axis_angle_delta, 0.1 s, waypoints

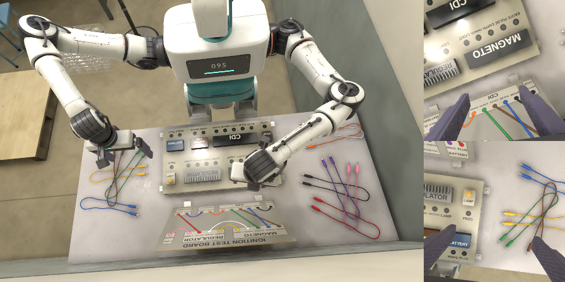R 383 -333 259, 0 0 -100, 0 -100 0, 128. L 499 68 222, -6 -3 -100, 22 97 -4, 83. Base. Camera 653 -1 1017, -37 -6 -93, 6 99 -9

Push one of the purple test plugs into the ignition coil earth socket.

right position: 0.0 0.0 0.0
left position: -1.9 7.2 0.0; rotation: -0.20 0.20 -0.96 31.9; gripper: 2.0
